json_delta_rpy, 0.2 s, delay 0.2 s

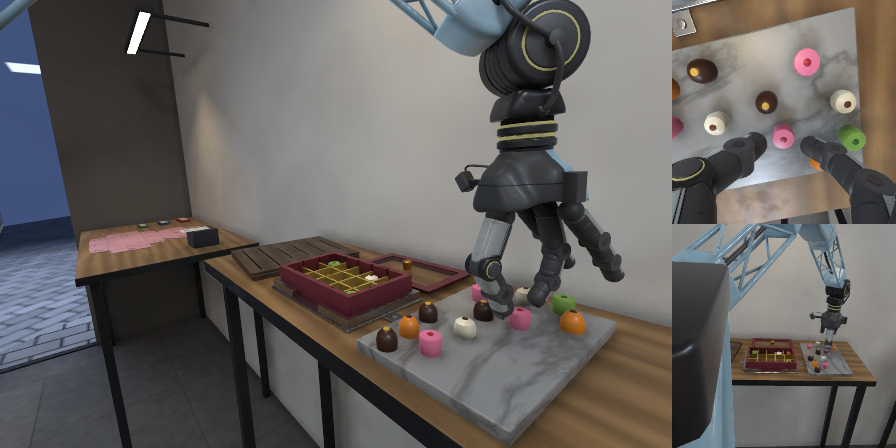R 647 -555 59, 2 0 -100, 93 -37 2, 34, tips 0 -30 176, 30 125 157, 0 27 178, -30 124 157. Camera 221 -690 232, 66 73 -18, 73 -68 -6

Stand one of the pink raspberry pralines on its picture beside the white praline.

{"arm": {"position": {"x": -0.3, "y": -0.2, "z": -3.7}, "grip": 0.17, "thumb": {"thumb_x": 0.0, "thumb_y": 5.7, "thumb_z": -0.9}, "middle": {"middle_x": 0.0, "middle_y": -3.8, "middle_z": 0.2}}}
